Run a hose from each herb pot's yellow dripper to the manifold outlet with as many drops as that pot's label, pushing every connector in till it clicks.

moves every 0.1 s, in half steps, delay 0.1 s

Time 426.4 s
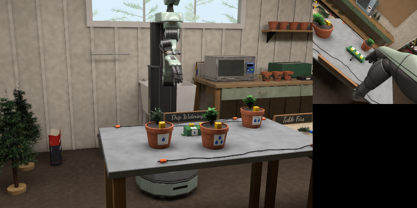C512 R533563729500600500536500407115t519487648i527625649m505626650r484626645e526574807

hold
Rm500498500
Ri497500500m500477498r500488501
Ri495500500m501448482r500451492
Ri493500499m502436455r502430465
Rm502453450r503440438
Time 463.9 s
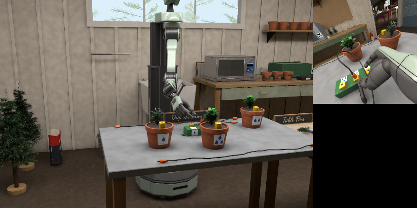C512 R556610673574560471461504408027t519524648i520589650m508552590r487549580e529572804

hold
hold
R498490506t500504500i500497500
R497478516t500506500i500494500
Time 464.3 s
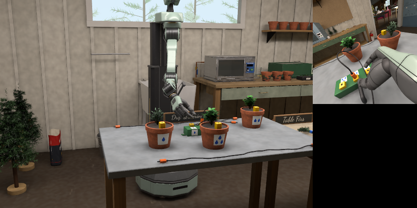C512 R555610673574560471461504408027t519524648i520589650m508552590r487549580e529572804

R494460530500496504500i500496500
R495444542501494508500t500504500i500496500
R502430554501490512500t500503500i500496500
R509428563501486516500t500503500i500496500
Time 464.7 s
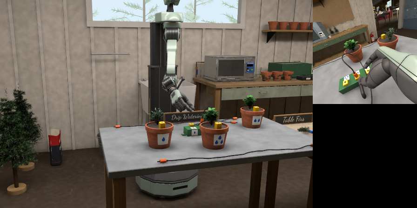C512 R554600680572564473464503407018t520530649i520584650m508552590r487549580e529576809

R521430570503484518500t500501500i500498500
R531436572503484518500t500507499i501493499m500500498r500500498
R538442575503482518500t500499500i500499500m500501500r499500500
R544444576504482520500t500505499i501494499m500500499r500500499
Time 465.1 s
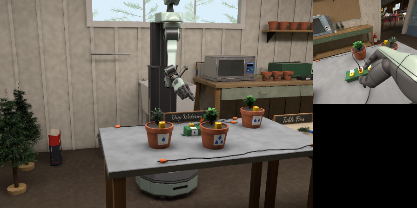C512 R559586696565573481473499404011t520534648i521578650m508552589r487549579e531579816

R551450574504482520500t500498501i500502501m500500501r500500501
R559454573503482518500
R563458573503482518500
R567462571504482520500t500499500
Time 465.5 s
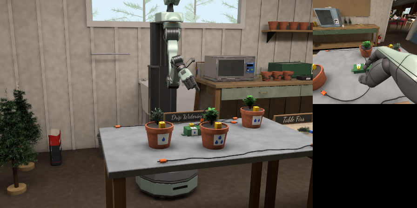C512 R569575712555583489485497401013t520533649i521579650m508552589r487549580e535581819

R573466568504482520500
R577468564505484518500
R580470552505484518500
R581474540503484518500
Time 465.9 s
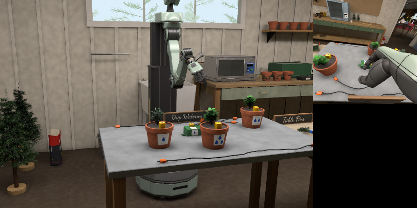C512 R584568727543590496496498400014t520533649i521579650m508552589r487549580e542580819

R573480521503488514500
R558488506503492508500
R536492497502494504500
R519496491
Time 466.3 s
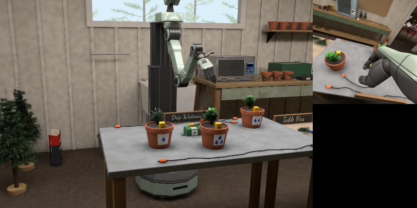C512 R598565731534594501504499400014t520533649i521579650m508552589r487549580e551577815

hold
hold
R500498500
hold
hold
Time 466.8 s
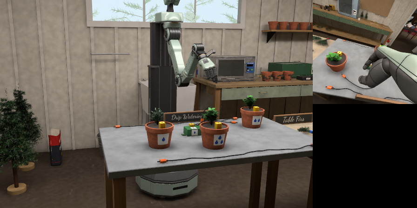C512 R599564730534594501505499400014t520533649i521579650m508552589r487549580e552576813

hold
B500500497
B500500488
B500500475
R498500498 B500500462
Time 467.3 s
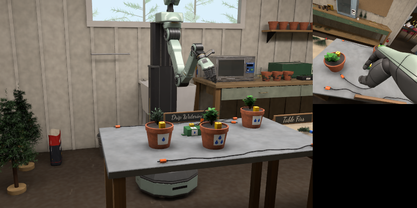C512 R596564729534594500503499400014t520533649i521579650m508552589r487549580e552576813

R496500498 B500500452
B500500446
R498500500 B500500443
B500500443
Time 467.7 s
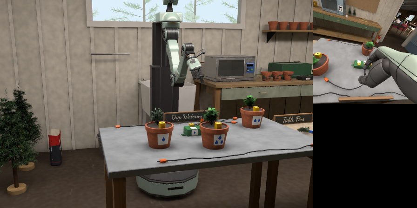C512 R573564720534594495488499401014t520533649i521579650m508552589r487549580e542576810

B500500445
B500500452
B500500462
B500500474
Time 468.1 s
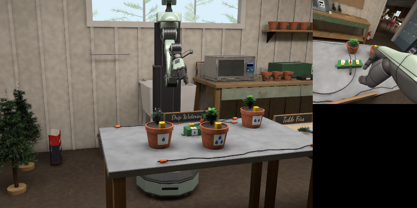C512 R547564714533594490472499404014t520533649i521579650m508552589r487549580e531576808

R504500500 B500500486
R506500500 B502500496
B507500501
B513500501
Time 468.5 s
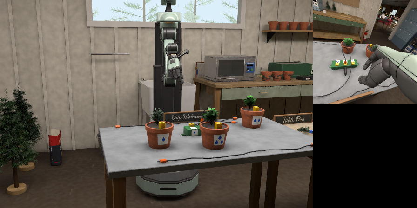C512 R542564713533594489469499405014t520533649i521579650m508552589r487549580e527576808

B520500501
R498502496 B527500501
B533500500
B538500500
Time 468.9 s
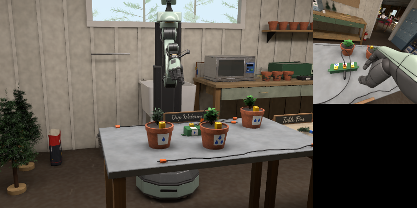C512 R542564704532594488469499405014t520533649i521579650m508552589r487549580e528576800

B543500500
B548500500
B552500500
B556500501
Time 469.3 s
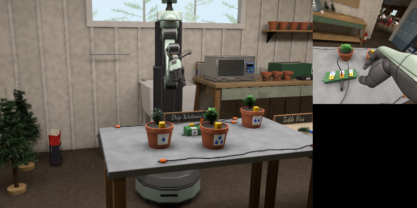C512 R542564684532594488469499405014t520533649i521579650m508552589r487549580e528576781

B559500501
B562500500
B563500500
B564500500
